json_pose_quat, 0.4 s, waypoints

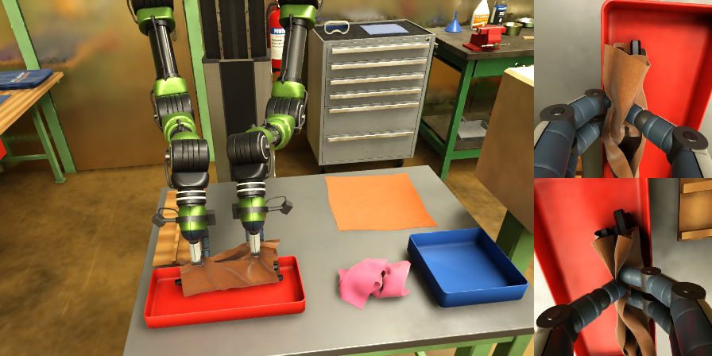R 719 -26 940, -1 0 -100, -100 -8 1, 0, tips 0 -5 143, 12 6 145, -12 6 145. L 694 96 940, 0 0 -100, 100 8 0, 0, tips 0 4 143, 12 -6 145, -12 -6 145. Base. Camera 1353 162 1560, -84 -4 -54, -3 100 -4
{"right": {"position": [0.719, -0.026, 0.940], "rotation": [0.004, 0.736, -0.677, -0.002], "gripper": 0.000, "thumb": [0.000, -0.005, 0.143], "index": [0.012, 0.006, 0.145], "middle": [-0.012, 0.006, 0.145]}, "left": {"position": [0.694, 0.096, 0.940], "rotation": [0.002, -0.677, -0.736, -0.001], "gripper": 0.000, "thumb": [0.000, 0.004, 0.143], "index": [0.012, -0.006, 0.145], "middle": [-0.012, -0.006, 0.145]}, "base": [0.000, 0.000, 0.000]}

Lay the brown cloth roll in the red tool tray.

{"right": {"position": [0.732, -0.025, 0.925], "rotation": [0.003, 0.736, -0.677, -0.001], "thumb": [0.000, 0.021, 0.126], "index": [0.012, -0.017, 0.132], "middle": [-0.012, -0.015, 0.134]}, "left": {"position": [0.706, 0.099, 0.924], "thumb": [0.000, -0.021, 0.125], "index": [0.012, 0.016, 0.132], "middle": [-0.012, 0.017, 0.133]}}
